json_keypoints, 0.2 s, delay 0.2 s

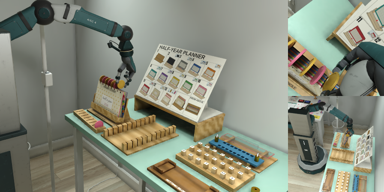R -114 -607 191, -4 50 -87, -1 -87 -50, 25, tips 15 18 124, 16 72 125, 7 45 63. Base. Camera -1163 163 603, 71 -62 -34, -64 -76 5
{"arm": {"points": [-109.5, -666.8, 295.3, -113.6, -587.6, 202.4, -114.2, -626.7, 180.0], "thumb": [14.9, 18.3, 124.5], "index": [15.6, 72.2, 125.1], "middle": [6.7, 44.5, 63.2]}, "base": [0.0, 0.0, 0.000]}

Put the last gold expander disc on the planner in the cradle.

{"arm": {"points": [-110.5, -665.2, 290.4, -114.7, -592.5, 193.8, -115.1, -618.4, 179.0], "thumb": [16.3, 29.1, 122.3], "index": [16.6, 61.6, 123.2], "middle": [6.7, 44.5, 63.1]}}
